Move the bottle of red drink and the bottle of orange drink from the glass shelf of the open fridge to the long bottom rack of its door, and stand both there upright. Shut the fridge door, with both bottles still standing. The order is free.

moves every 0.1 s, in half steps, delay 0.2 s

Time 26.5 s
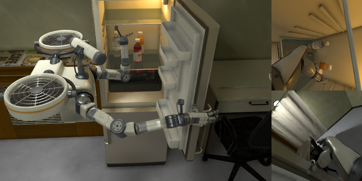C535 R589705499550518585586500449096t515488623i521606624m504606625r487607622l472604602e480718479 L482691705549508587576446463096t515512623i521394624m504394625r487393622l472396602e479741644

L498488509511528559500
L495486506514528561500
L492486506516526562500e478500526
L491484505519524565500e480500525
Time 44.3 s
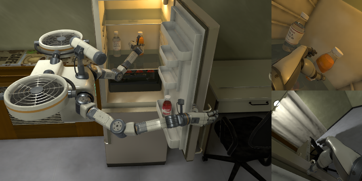C535 R589705499550518585586500449096t515488623i521606624m504606625r487607622l472604602e480718479 L507726755548526584587500450086t515504625i521403626m504403625r488402622l473403606e465747658

L512500520501500498500
Lt500501500
Lt500495500i500502500m500502500
Lt500496500r500503500l500502501
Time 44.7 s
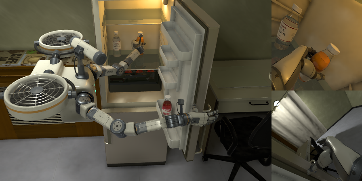C535 R589705499550518585586500449096t515488623i521606624m504606625r487607622l472604602e480718479 L510727762548526584587500450079t515501625i521407626m504407625r488406622l473405607e467738661

Lt500491499i500511500m500512500r500512500l500511502
Lt500492499m500512500l500511502
Lt500491500i500498500m500503500r500512500l500512501
Lt500498500i500499500m500500499r499500500l500502500
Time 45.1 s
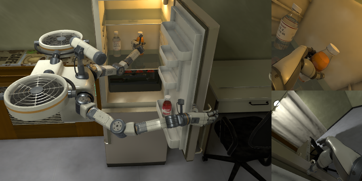C535 R589705499550518585586500449096t515488623i521606624m504606625r487607622l472604602e480718479 L510727762548526584587500450070t515495625i521411626m504411625r488410622l473410609e467738661

Lt501485499i500507499m500504499r500501500
Lt501473497i500516499m500509499r500503499
Lt502468495i500517499m500511499r501505499
Lt501470495r500505500
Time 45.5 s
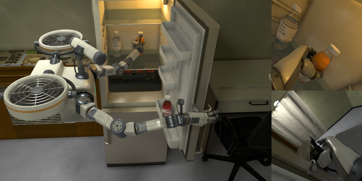C535 R589705499550518585586500449096t515488623i521606624m504606625r487607622l472604602e480718479 L510727762548526584587500450062t515491624i521414626m504414625r487415622l473418609e467738661

L500494497t501468493i500520498m501514498r500506500l500503500
L498486493i500520497m501515498l500504500
L496478492i500520497r501506499
L494472492
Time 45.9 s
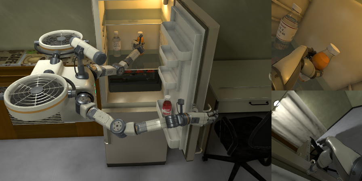C535 R589705499550518585586500449096t515488623i521606624m504606625r487607622l472604602e480718479 L510727761548526584587500450055t515486625i521416626m504416625r487417622l473418609e467738661

L495476493
L497486497500500500500t504470493i499516498r500506500
L498494499
hold
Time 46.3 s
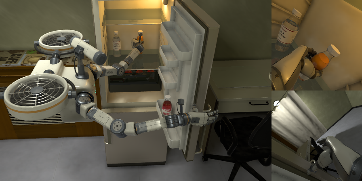C535 R589705499550518585586500449096t515488623i521606624m504606625r487607622l472604602e480718479 L510723760548526584587500450052t513486624i521419625m504419625r488419621l473421609e467739661

hold
hold
hold
L500494497
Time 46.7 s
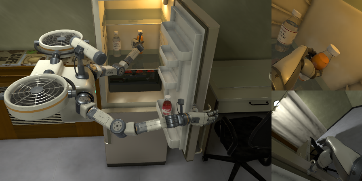C535 R589705499550518585586500449096t515488623i521606624m504606625r487607622l472604602e480718479 L509723760548526584587500450051t514485624i520419625m504419625r487419622l473421609e467738661

hold
hold
hold
L498496480
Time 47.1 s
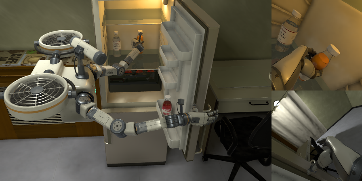C535 R589705499550518585586500449096t515488623i521606624m504606625r487607622l472604602e480718479 L510723760548526584587500450051t514485624i520419625m504419625r487419622l473421609e468738661

L496494458e492536488
L494494432500504500500
L493492411500506500500
L494496388500512500500
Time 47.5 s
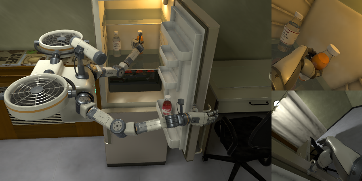C535 R589705499550518585586500449096t515488623i521606624m504606625r487607622l472604602e480718479 L509722755548526584587500450051t514485624i520419625m504419626r487419622l473421609e467742659

L498496374500518500500
L498498368500522500500e479564447
L500500365500524500500e475556448
L502502366500526500500
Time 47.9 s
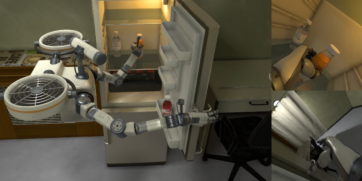C535 R589705499550518585586500449096t515488623i521606624m504606625r487607622l472604602e480718479 L509722733555526579582500443051t514485624i520419625m504419626r487419622l473421609e464757650

L505502366500528500500t504470493r501506499
L503504368500528500500
L507508370500528500500
L511514371500530500500e470528470
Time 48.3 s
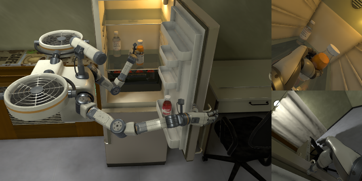C535 R589705499550518585586500449096t515488623i521606624m504606625r487607622l472604602e480718479 L510722703570526567569500428051t514485624i520419625m504419626r488419622l473421609e459768638

L515520372500530500500e466524482
L519528370500530500500e469524469
L524536374500528500500e470524454
L529544378497528500500
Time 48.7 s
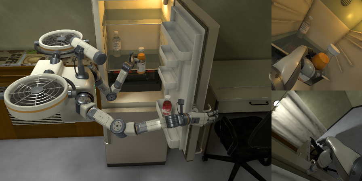C535 R589705499550518585586500449096t515488623i521606624m504606625r487607622l472604602e480718479 L512726674582526551553500415051t515485625i520419625m504419626r488420622l473421609e453774630

L532552383497528500500
L536558384497528500500e464514483
L539562387499528502500e471508497
L540556390500526500500e480506486
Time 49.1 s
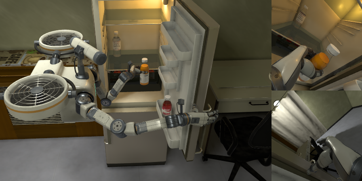C535 R589705499550518585586500449096t515488623i521606624m504606625r487607622l472604602e480718479 L517736648591527533534499406051t515485625i520419625m504419626r488420622l473421609e446779620

L538550383497528500500e491504477
L537538380497528500500e512498489
L536530379499528502500e521494484
L537526374500530500500e521494468
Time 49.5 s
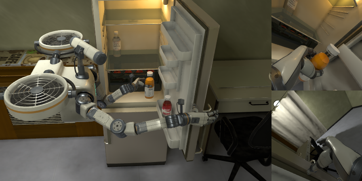C535 R589705499550518585586500449096t515488623i521606624m504606625r487607622l472604602e480718479 L526749622595528514515498401051t515485625i520419625m504419626r488420622l473421609e441781617

L537520374500530500500e521494463
L534512375500530500500e545484480
L534508375499530502500e568470497
L529504387499528502500e574464502
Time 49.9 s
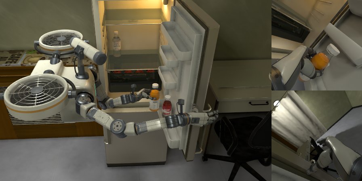C535 R589705499550518585586500449096t515488623i521606624m504606625r487607622l472604602e480718479 L533755595596528494495498400051t515485625i520419625m504419626r488420622l473421609e446779611

L524500405500524500500e564464498
L519500427500518500500t502470492i501516498m500511497e551468495
L514498452500512500500e537474497
L505498478e518486500
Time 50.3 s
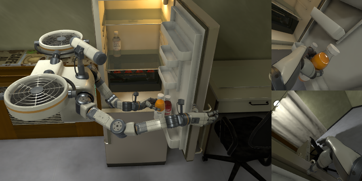C535 R589705499550518585586500449096t515488623i521606624m504606625r487607622l472604602e480718479 L540757570593528475475498403051t515485625i520419625m504419626r488420622l473421609e460772610

hold
hold
L500496500
L503498500
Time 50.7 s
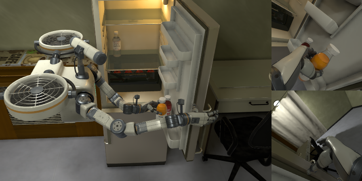C535 R589705499550518585586500449096t515488623i521606624m504606625r487607622l472604602e480718479 L541757563591528471470498405051t515486624i521419625m503419625r488420622l473421609e465769609

L517498504e513490506
L536500507e524482509
L558502509e532474508
L569506511e530474504
